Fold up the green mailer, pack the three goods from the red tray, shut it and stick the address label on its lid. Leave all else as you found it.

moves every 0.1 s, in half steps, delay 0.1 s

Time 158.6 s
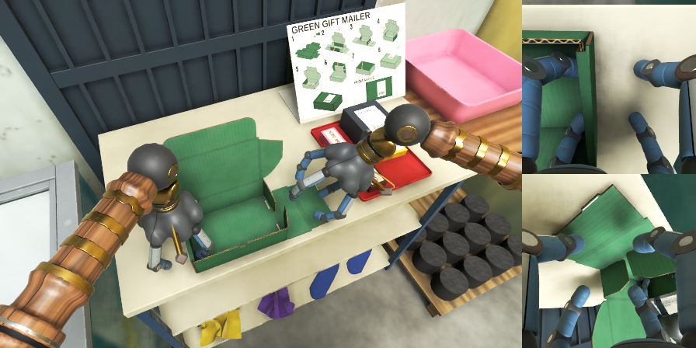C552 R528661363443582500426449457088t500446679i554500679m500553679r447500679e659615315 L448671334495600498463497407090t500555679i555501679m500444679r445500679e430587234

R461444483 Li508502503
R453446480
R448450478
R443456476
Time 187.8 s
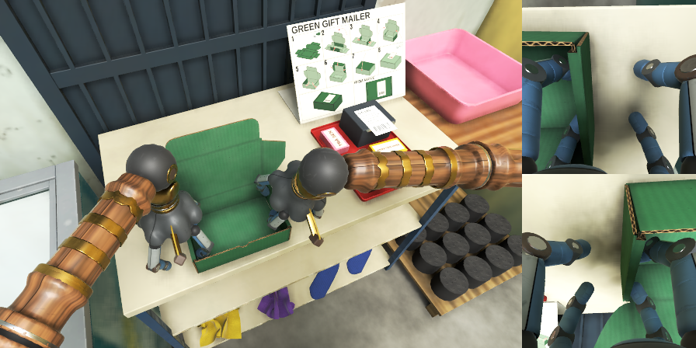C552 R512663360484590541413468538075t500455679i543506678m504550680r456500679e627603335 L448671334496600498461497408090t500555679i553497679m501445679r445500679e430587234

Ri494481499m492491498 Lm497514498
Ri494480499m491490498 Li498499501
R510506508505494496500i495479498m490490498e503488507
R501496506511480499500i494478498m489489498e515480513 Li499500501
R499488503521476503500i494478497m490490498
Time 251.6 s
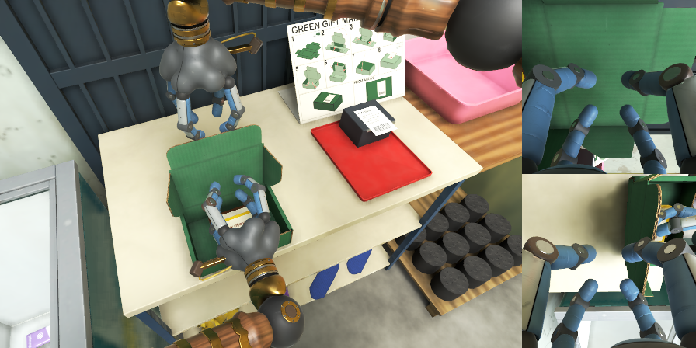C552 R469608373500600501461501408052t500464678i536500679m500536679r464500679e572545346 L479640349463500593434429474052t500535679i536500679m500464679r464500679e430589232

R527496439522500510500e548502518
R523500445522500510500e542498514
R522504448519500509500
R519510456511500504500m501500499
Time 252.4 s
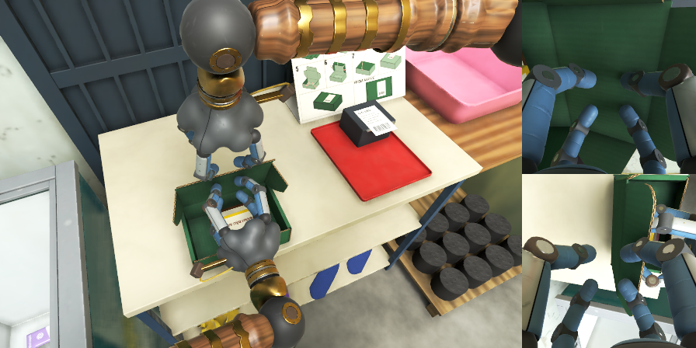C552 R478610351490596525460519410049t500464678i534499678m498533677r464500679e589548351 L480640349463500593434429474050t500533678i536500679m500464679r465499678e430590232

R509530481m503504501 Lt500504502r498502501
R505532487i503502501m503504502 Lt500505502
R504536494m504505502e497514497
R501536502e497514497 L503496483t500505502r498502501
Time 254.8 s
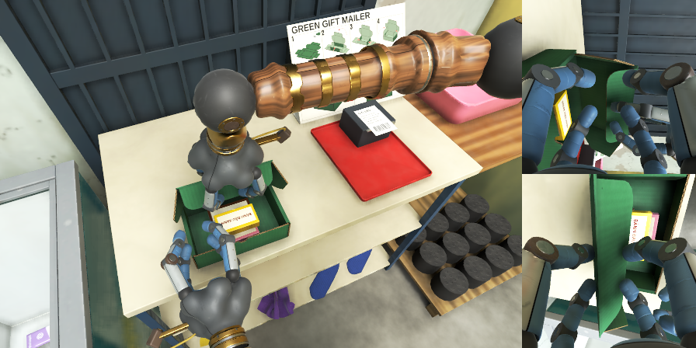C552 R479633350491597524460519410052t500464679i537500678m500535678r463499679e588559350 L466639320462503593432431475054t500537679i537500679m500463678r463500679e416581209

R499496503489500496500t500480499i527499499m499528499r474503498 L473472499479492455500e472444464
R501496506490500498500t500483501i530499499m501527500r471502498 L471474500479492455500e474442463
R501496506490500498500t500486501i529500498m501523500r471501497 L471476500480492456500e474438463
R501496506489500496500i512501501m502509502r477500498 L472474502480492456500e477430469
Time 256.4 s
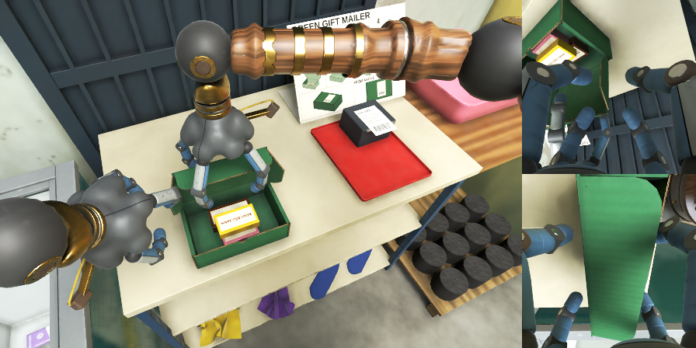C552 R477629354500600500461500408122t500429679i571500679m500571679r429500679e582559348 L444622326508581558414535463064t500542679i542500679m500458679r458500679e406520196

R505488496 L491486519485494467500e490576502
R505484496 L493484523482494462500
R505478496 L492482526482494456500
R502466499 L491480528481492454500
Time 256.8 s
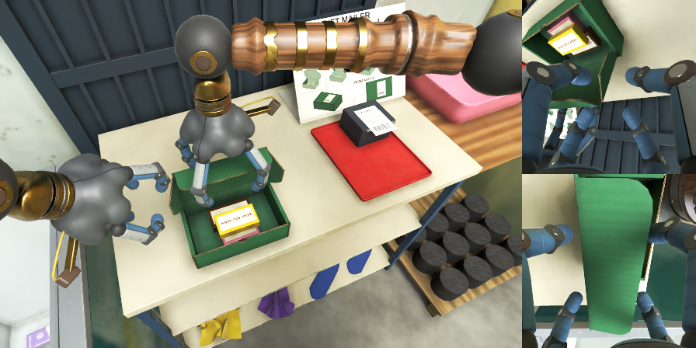C552 R478626353500600500461500408122t500429679i571500679m500571679r429500679e583557348 L442619331527583549427551454064t500542679i542500679m500458679r458500679e405531197

R500454504 L489480529479492455500
R502444504 L491480528480492456500e515558561
R503442501 L493482528482492457500e518548562
R502460499 L497488517489494472500
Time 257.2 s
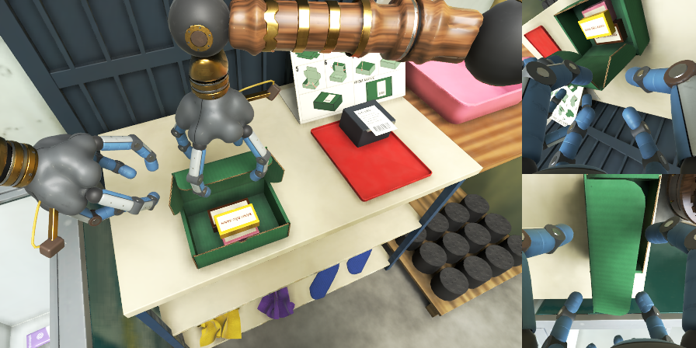C552 R477617353500600500461500408122t500429679i571500679m500571679r429500679e582552349 L440614337553576539451564441064t500542679i542500679m500458679r458500679e407546206

hold
L504498498500500500500
R504498498
R506496499t500502500i498500500m500498500r502500500
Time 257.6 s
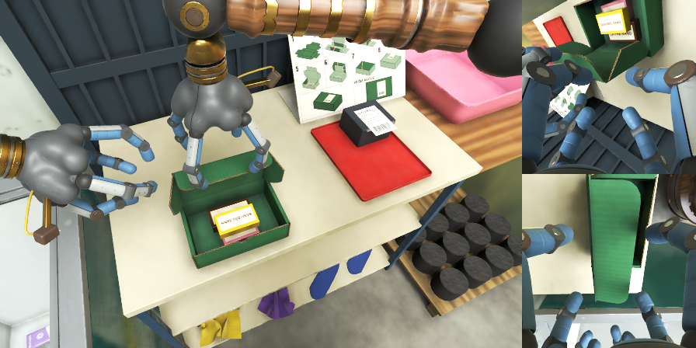C552 R477612353500600500461500408122t500429679i571500679m500571679r429500679e582550349 L440613339561570536461567437064t500542679i542500679m500458679r458500679e408549210

R515478504495508503500t500508500i492500500m500492500r508500500 L503500501
R527460510490518507500t500512500i488500500m500488500r512500500e531492510 L506500504
R541462516486528513500t500512500i488500500m500488500r512500500 L509498505
R550476518482536517500t500512500i488500500m500488500r512500500 L511496504
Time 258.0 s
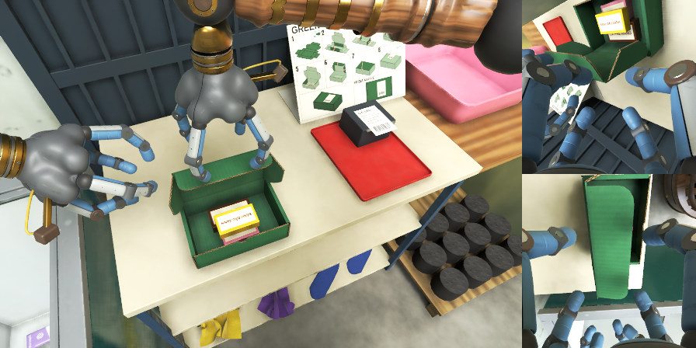C552 R480608354498600497455496411110t500436679i565500679m500565679r435500679e586549350 L440613340561570536461567437064t500542679i542500679m500458679r458500679e408549210

R555486519477538517500t500512500i488500500m500487500r512500500 L511498504
R555486519477538517500t500512500i488500500m500487500r513500500 L508498503
R555486519479538516500t500511500i488500500m500487500r513500500e581538504 L506498504
R554486517479538516500t500505500i495500500m500494499r506500499e581538500 L506498504
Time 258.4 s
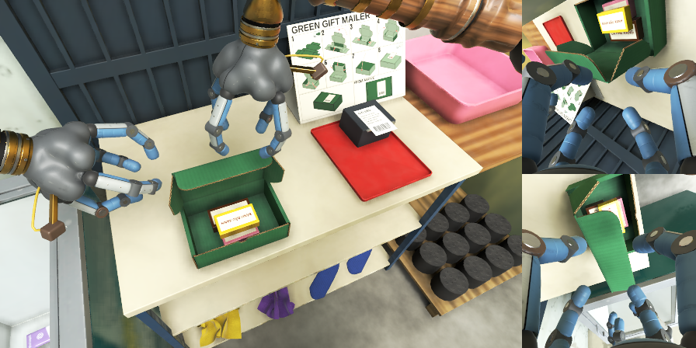C552 R489604358484598486436479426084t500449679i553500679m500553679r447500679e605556353 L441613341561570536461567437064t500542679i542500679m500458679r458500679e408550211

R550490517480538518500t500504500i495500500m500495499r506500499e576548493 L508498503
R548496518480536518500m500496499e574552488 L507498501
R543506517479536516500t500508497i488500496m500487496r512500496e567556482 L508498503
R536514516479538516500t500501500i498500500m500499500r501500500e560562477 L506498504
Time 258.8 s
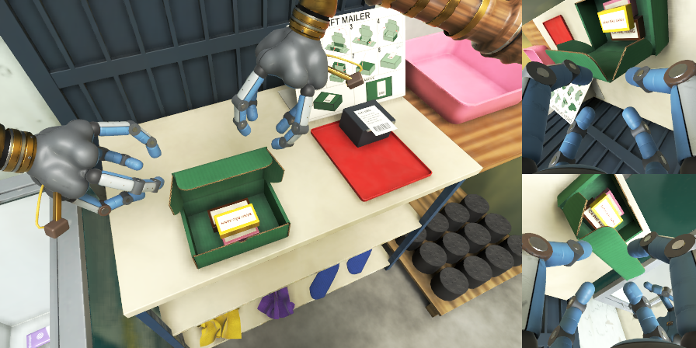C552 R500601362464591479421458456065t500458679i544500679m500543678r457500678e624566352 L442613342561570536461567437064t500542679i542500679m500458679r458500679e409550212

R532520516479538516500t500506498i491500497m500493497r508500497e555566472 L506498504
R529524515480538518500t500496502i504500502m500506502r495500502e553568467 L505498502
R526524514480538518500t500497501e549570462 L505498502
R524526513480536518500e543568460 L505498502
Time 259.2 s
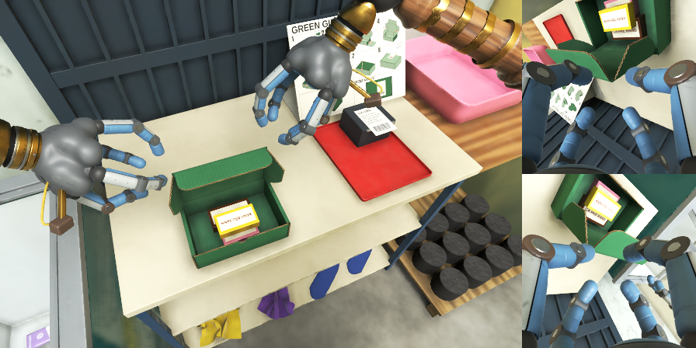C552 R506605366448583478418444484055t500462677i537500677m500537677r463500676e638580346 L443613343561570536461567437064t500542679i542500679m500458679r458500679e409549213

R510530511483532515500 L508500503
R495530509486528513500 L506498504
R493520503493516508500
hold
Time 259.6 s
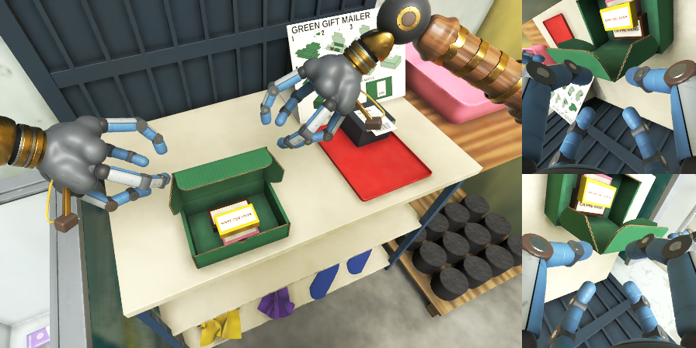C552 R508612369432571483427434517064t500458679i542500679m500541678r459500678e646594337 L445613344561570536461567437064t500542679i542500679m500458679r458500679e409550214

R501500497500500500500 L503498497
hold
R501498497
hold
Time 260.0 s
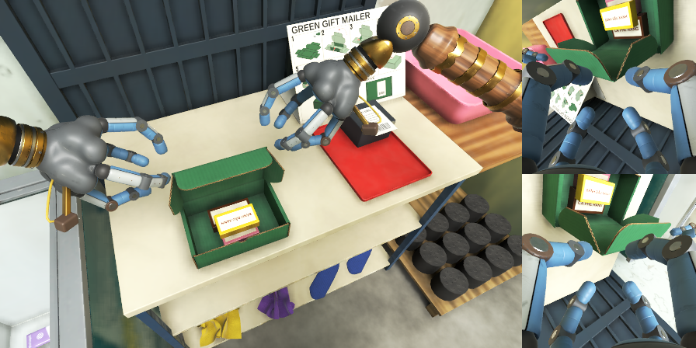C552 R508613369431570484428433519064t500458679i542500679m500542678r459500678e646595336 L445613344561570536461567437064t500542679i542500679m500458679r458500679e409550214

hold
R498498496 L501498497
hold
hold
hold
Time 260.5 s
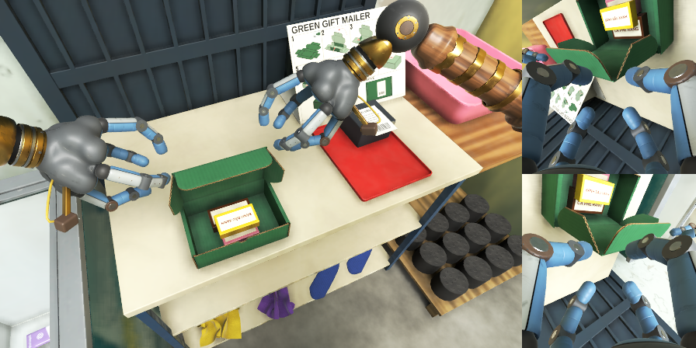C552 R507613369431570484428433519064t500458679i542500679m500542678r459500678e646595336 L445613344561570536461567437064t500542679i542500679m500458679r458500679e409550214

R496504500503500501500 L508504507501502502500
R488510503 L515510517503504501500
R484514503503498501500 L518514520503506501500
R486514504 L516516519503506503500
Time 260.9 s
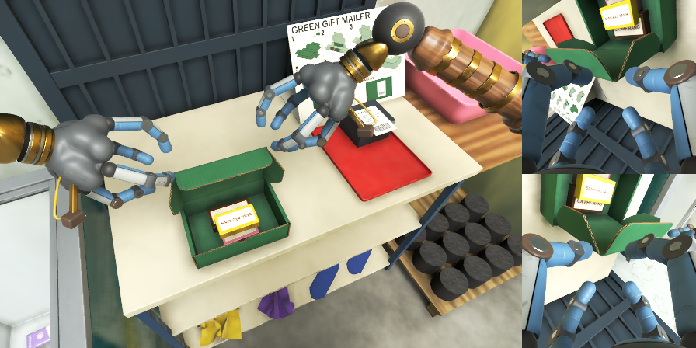C552 R506614370431570484428433518064t500458679i542500679m500542678r459500678e644596336 L446614346561570536459567438064t500542679i542500679m500458679r458500679e410551217

R486514502504500500500 L516514521503506503500e516510534
R485514500 L517512518e515506537
R478512490498502496500 L526510512496498502500e512500532
R475510483490506493500 L533512505489494501500e511492528
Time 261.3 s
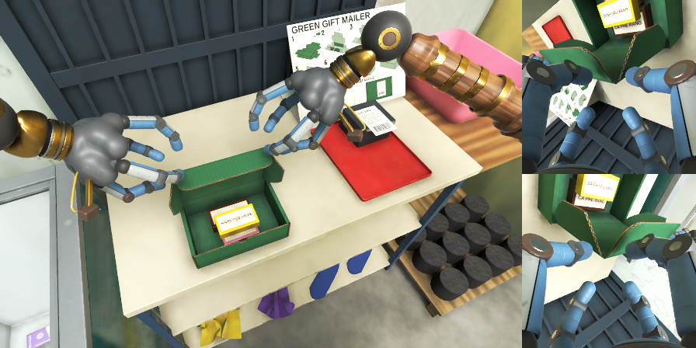C552 R502618371431571485428433516064t500458679i542500679m500542678r459500678e642596337 L450618351562571534456567440064t500542679i542500679m500458679r458500679e413553223

R481510482482506491500 L528510498480496496500
R491512485475504489500 L518510496474498492500
R492512488473502490500 L516512497473498490500
R494512487473502490500 L516512497473498488500t500499499
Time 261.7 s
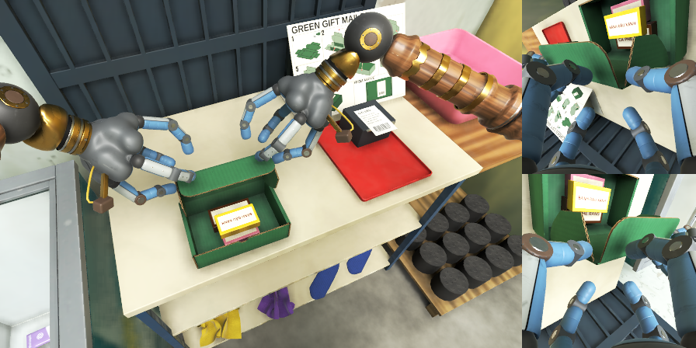C552 R498620368435573479424440527064t500458679i542500679m500542678r459500678e636595339 L454621351563573526460560431065t500543679i542500679m500458679r458500679e415551229

R494512487473502490500e466488512 L517514494473498488500
R493514485476500491500e466488512 L519514493474500492500
R496520482490494493500t500501500 L517520490487506500500t500498500
R497524479505488496500 L518524487501512506500
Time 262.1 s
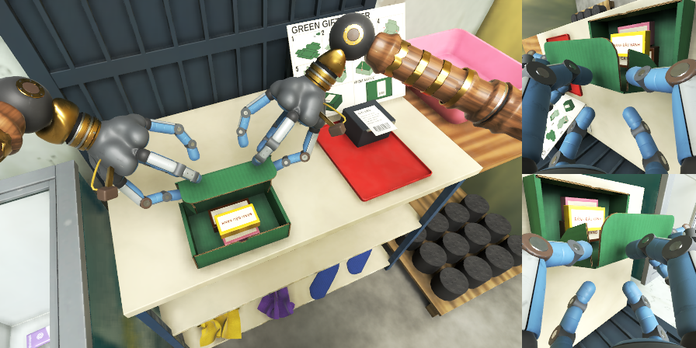C552 R497624364441572463420454538064t500458679i542500679m500542678r459500678e630593341 L458624350568572510464546419065t500543679i542500679m500458679r458500679e421552239

R499524478512484497500 L517526483507516510500e509504509
R499526478514484498500 L514526483510516511500e505500511
R500526480514484498500 L513526485510516511500
R501528479514484498500 L513528485510516513500
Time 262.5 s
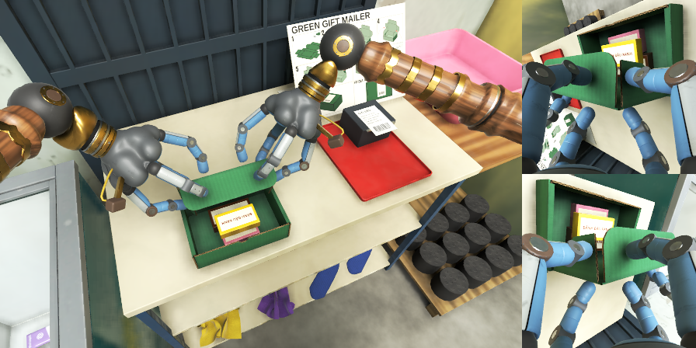C552 R497629361447576463415453526064t500458679i542500679m500542678r459500678e627593341 L460629347564576507453546425064t500541679i542499679m500458679r458500679e422552240

R502526477519484502500 L513526481516516510500i500502500
R507524472523486507500t500501501 L512524474522514510500i499502500
R510524469526488508500 L511524471525512511500
R511524471526488508500i499499500e526518486 L511524471527512510500e481512458
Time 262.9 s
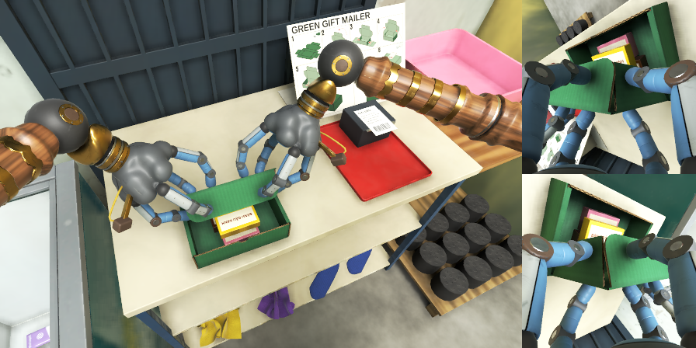C552 R498636355449581469414449506065t500458679i543500679m499542679r459500678e629596340 L463636342558581510439551439064t500542679i543499679m500458679r458500679e419554235

R510526473526488508500m502499500e523514487 L510526473525512511500
R508528479525488506500i498499500 L507528477524512513500t500499500
R508528479527488505500t500501499 L508528479524512513500i497501499
R508528479529488504500 L506528480524512513500i496501499m501502501
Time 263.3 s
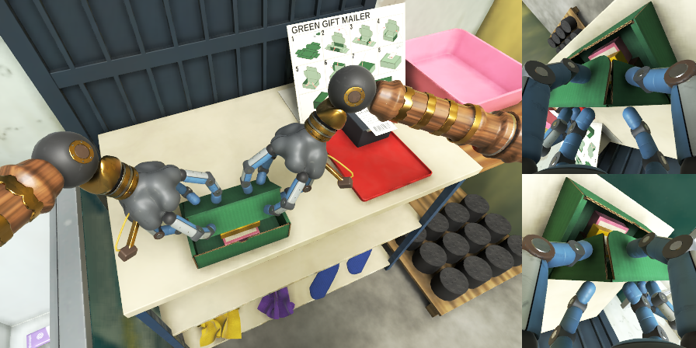C552 R500642351447583481418444488065t500458680i544500679m499542679r458500678e636600336 L465643337552583520430555456066t500542679i544500680m499457679r458500679e414555224

R509528481527490501500i497500499 L507528481521510517500i495501498m501502500
R508526483524492495500t500502499i496500499m503499501 L506526484517506518500m501503500e493490485
R503516488516498488500 L506516489507502521500t500498499
R500508491509500482500m503498500 L506508493495500522500i495500499
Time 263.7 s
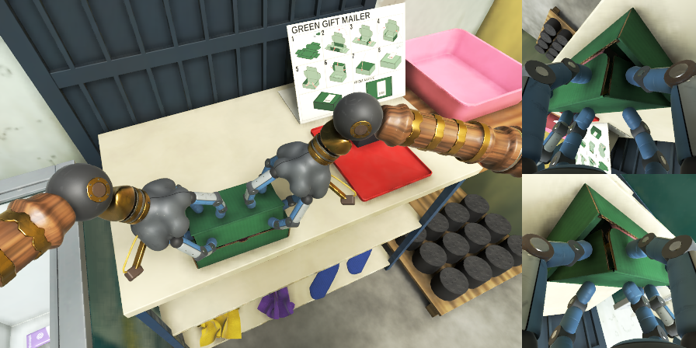C552 R501648348448585494419449472065t500458679i542500679m499543679r458501678e640602333 L465649334543585530420551468066t500543680i543501679m499457679r458499679e411556217

R498506492508502479500t500502499 L507504497490498520500i495500499m502504499
R499506494506502480500 L507504497491498519500i495499499
R500502496502500486500t500503499 L505502497495500513500t500497499
Ri498501499
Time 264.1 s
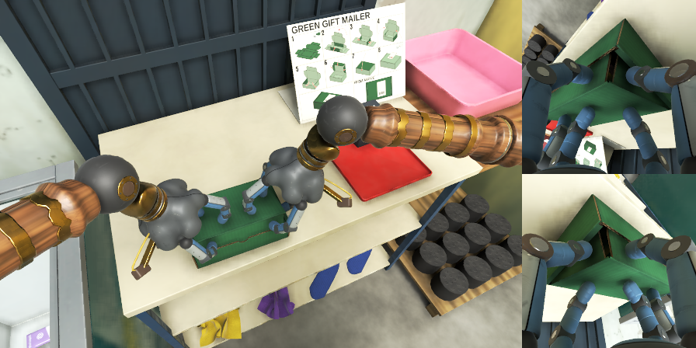C552 R502650347461592499412462471064t500458679i541499679m501542679r458500678e633597338 L466650333530592525414538465065t500543679i542501679m500458679r458500679e412546223

Rt500503499 L501498497498500501500i495498499
Lt500496498
L502498499
R501500497502500499500 Lm501502499
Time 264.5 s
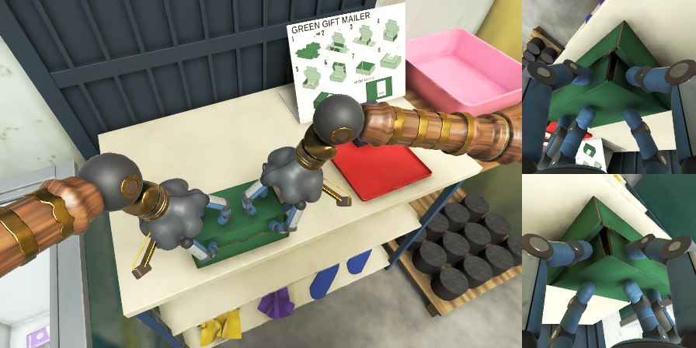C552 R502650347462592499412463471064t500458679i541500679m501542679r458500678e632596338 L466650333530592524414537465065t500543679i541501679m500458679r458500679e413545225

R505500497503496497500 L497500495498502505500i496498498
R511502495503492492500 L494502487495506509500t500496499
R515504495504490489500m501499499 L493502485496508511500e507486515
R515504495503488488500t500499500i501500500 L493502485496508511500t500500501i499500500e507482519
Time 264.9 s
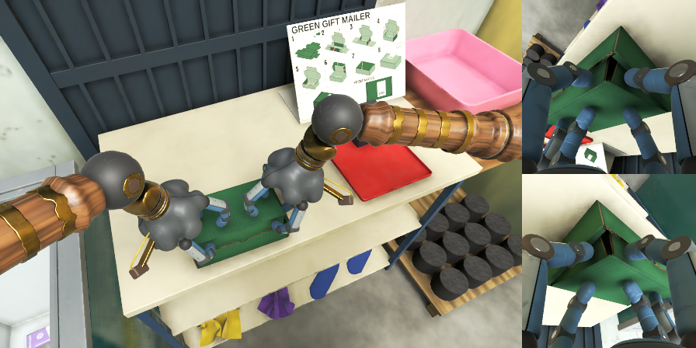C552 R503651346465594499412467467062t500460678i540500678m501542679r458500678e632595339 L465651331527594522412533467061t500539678i539499678m500459678r458500679e413543225

R514504496501494484500e473478522 L494504487491504513500t500502501i502501501
R509504496500498480500t500498501 L498504490485500516500t500503501i503501501m500499500
R507502497499500478500m500499500 L498502492483498517500i503501501
R506506495498502477500 L500506491483498517500m499499501
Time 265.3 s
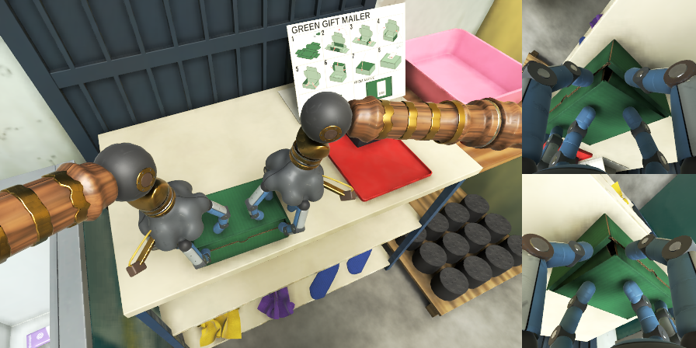C552 R506652346477597498410478463063t500459679i541500678m501542678r458500678e627590343 L463652329517598514408521466062t500541679i540499678m500459678r458500679e416538231

R504508494501502473500m499500500 L503508492484500518500
R500512491501500473500 L506512493483500521500
R499510494501500482500 L505512496487500515500
R501506497501500493500 L504506498
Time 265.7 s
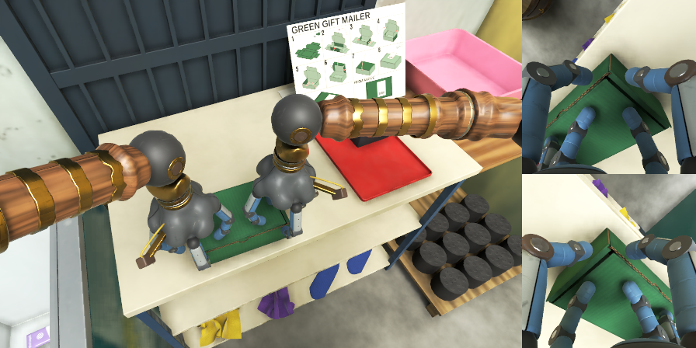C552 R507654345494600498407494464063t500458679i541500678m500541678r458500678e616585346 L463654327505600503407506464064t500542679i541500679m500458679r458499679e422534241

Rr500499501 L501504497r500501500
R501502497 L501504497
R501502497
hold
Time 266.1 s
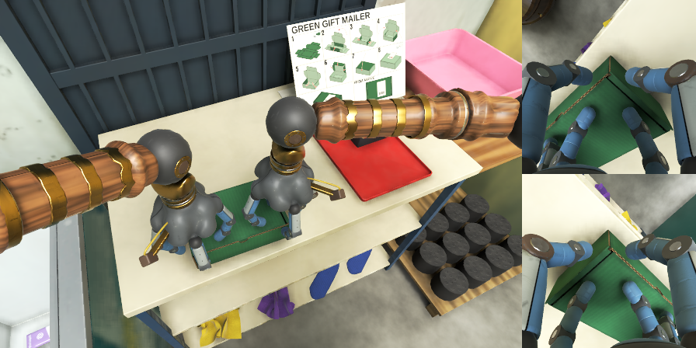C552 R507655344497600499407497464064t500458679i541500678m500541678r458500679e614584346 L463655327503600501407503464064t500542679i541500679m500458679r458499679e423534243

Lr500501500
hold
L501496497t500498500i498500500m500503500r502501500
L501480497500502500500t500492500i492500500m500509500r507500500e504486505
Rr500499500 L504460498500506500500t500488500i488500500m500513500r511500500
L508462503500516500500t500488500i488500500m500513499r512500500
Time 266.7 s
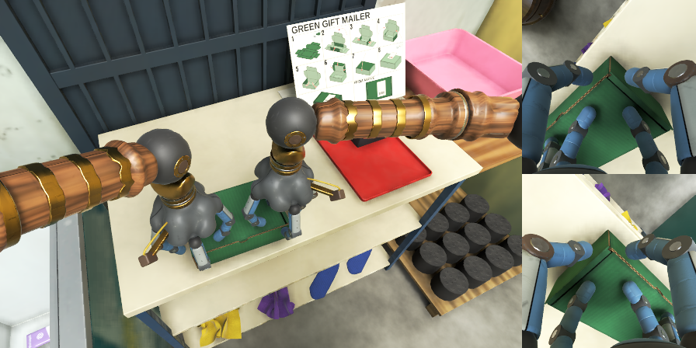C552 R507655344497600499407497463064t500458679i541500678m500541678r458500679e614585346 L463654327503600501406503465059t500539679i540500679m500461679r460500679e423532243

L510478507501528502500t500488500i487500500m500514499r512500500
L510490508499536503500t500488500i487500500m500513500r512500500
L510496508498536501500t500492500i492500500m500504500e509510515
L512498508500536500500t500492496i488500494m500511494r512500494e509510515
